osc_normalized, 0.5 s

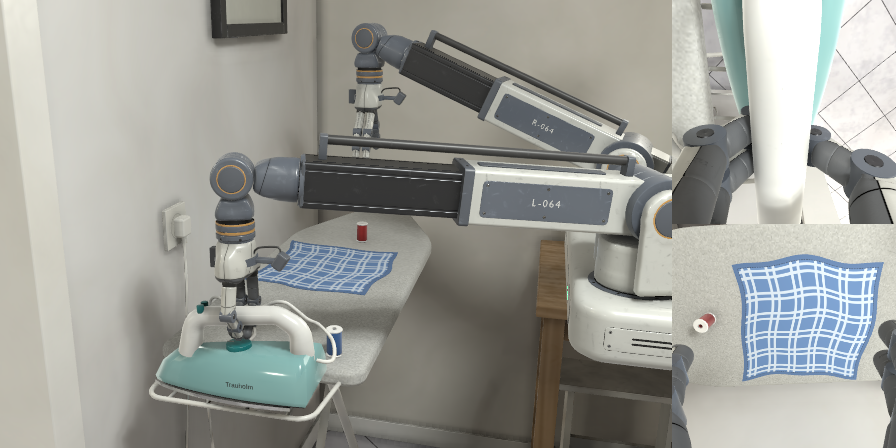R 594 -249 1156, 0 0 -100, 0 100 0, 126, tips 0 -75 146, 12 74 147, -12 74 147. L 646 384 976, -2 4 -100, 0 100 4, 0, tips 0 6 143, 12 0 144, -12 -1 144. Camera 209 1355 1451, 27 -92 -28, -96 -28 0

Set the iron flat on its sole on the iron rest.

[0.000, -0.002, 0.000, 0.000, 0.000, 0.000, -1.00, 0.000, 0.000, 0.000, 0.000, 0.000, 0.000, 0.000, 0.000, 0.000, 0.005, -0.047, -0.082, 0.000, 0.000, 0.000, 1.00, 0.000, 0.000, 0.000, 0.000, 0.000, 0.000, 0.000, 0.000, 0.000]
